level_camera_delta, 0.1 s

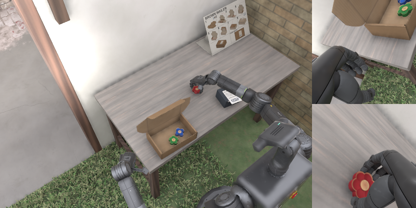R 233 1345 1081, 0 100 0, -68 0 73, 56, tips 16 10 124, 21 78 125, 4 84 125, -13 76 121, -28 90 109. L -161 1242 498, 0 100 0, -7 0 -100, 40, tips 15 -19 124, 21 -74 125, 4 -74 126, -12 -75 121, -28 -77 109. Base. Camera 2153, -3 81 58, 100 3 0

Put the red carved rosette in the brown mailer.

R499485500500500500486t500512499i500492499m500496500r500498500l500500500 L500500500500500500501t500501500i500500500m500500500r500501500l500499500 B500500500
